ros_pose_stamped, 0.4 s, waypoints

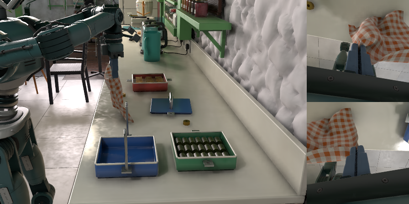R 453 -123 211, 1 0 -100, 26 -96 0, 2. L 434 63 210, 1 -1 -100, -2 -100 1, 3. Base. Camera 526 -1328 534, 5 94 -34, 100 -6 0
right_pose: {position: {x: 0.4533, y: -0.1235, z: 0.2111}, orientation: {x: -0.991, y: -0.133, z: -0.003, w: 0.000}}
right_gripper: {position: 0.0016}
left_pose: {position: {x: 0.4342, y: 0.0631, z: 0.2099}, orientation: {x: 1.000, y: -0.011, z: 0.004, w: 0.003}}
left_gripper: {position: 0.0026}
base: {forward: 0.0000, left: 0.0000, turn_left: 0.000}

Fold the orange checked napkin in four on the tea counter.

right_pose: {position: {x: 0.3989, y: -0.1245, z: 0.2735}, orientation: {x: -0.999, y: -0.040, z: -0.001, w: 0.001}}
right_gripper: {position: 0.0000}
left_pose: {position: {x: 0.3914, y: 0.0752, z: 0.2722}, orientation: {x: 1.000, y: -0.004, z: 0.000, w: 0.003}}
left_gripper: {position: 0.0002}
